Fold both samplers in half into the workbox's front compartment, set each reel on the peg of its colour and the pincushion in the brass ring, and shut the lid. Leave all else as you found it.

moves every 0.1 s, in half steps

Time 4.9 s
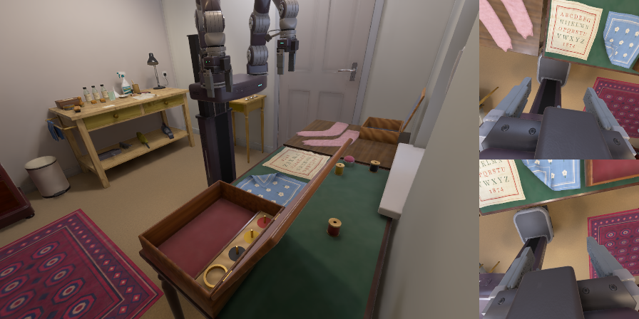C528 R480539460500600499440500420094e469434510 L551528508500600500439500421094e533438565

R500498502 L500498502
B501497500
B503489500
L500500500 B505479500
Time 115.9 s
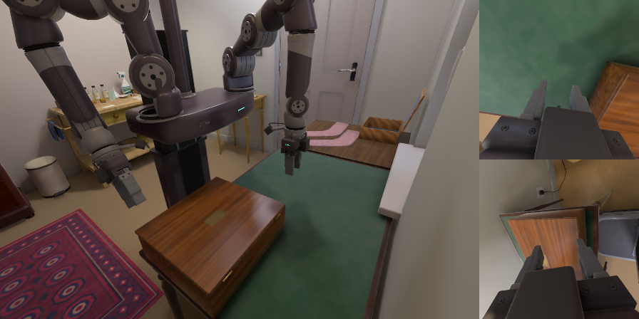C528 R427588360542585468433553552060e402470379 L541597409501600500440500420043e537471416

done
